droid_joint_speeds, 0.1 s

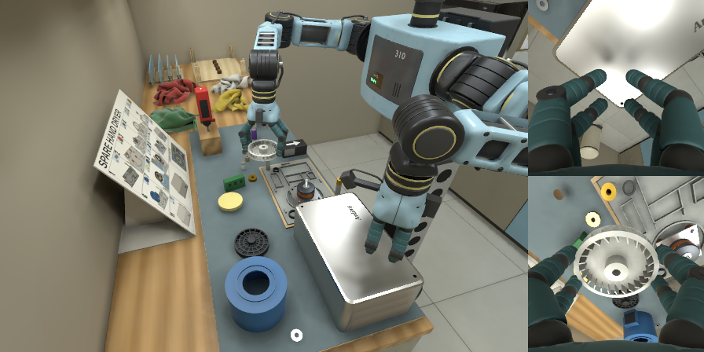R joints 98 18 -96 89 -84 81 102, 481 4 1011, 6 8 -100, -86 51 -1, 78, tips 19 -46 131, 19 47 131, -19 48 131, -19 -47 131. L joints 125 91 -116 115 -87 99 -112, 382 415 1043, 0 0 -100, -72 -70 0, 19, tips 19 18 131, 19 -18 131, -19 -17 131, -19 17 131. Torso joints 723. Base. Camera 655 659 1440, -20 -76 -62, -96 28 -3

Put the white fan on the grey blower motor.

[0.00, -0.43, 0.00, 0.16, -0.06, -0.06, 0.59, 0.33, 0.000, 0.000, 0.000, 0.000, 0.000, 0.000, 0.000, 0.000, 0.000, 0.000, 0.000, 0.000, 0.00, 0.00, 0.00, 0.00, 0.00, 0.00, 0.00, 0.83, 0.000, 0.000, 0.000, 0.000, 0.000, 0.000, 0.000, 0.000, 0.000, 0.000, 0.000, 0.000, 0.000, 0.000, 0.000, 0.00]
